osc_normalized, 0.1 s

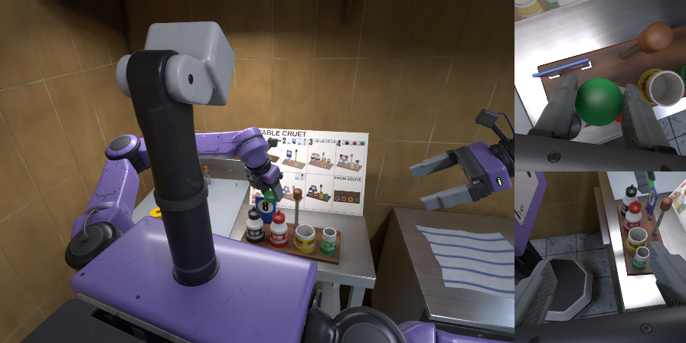R 378 -322 341, -7 84 -53, 98 15 11, 94. L 488 39 174, 39 -13 -91, -33 -94 0, 45. Base. Camera -185 -207 648, 80 35 -48, 38 -92 -3

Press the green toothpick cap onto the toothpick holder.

[0.000, 0.000, 0.000, 0.000, 0.000, 0.000, -1.00, -0.021, -0.150, -0.004, 0.000, 0.004, -0.045, 0.26, 0.000, 0.000, 0.000]
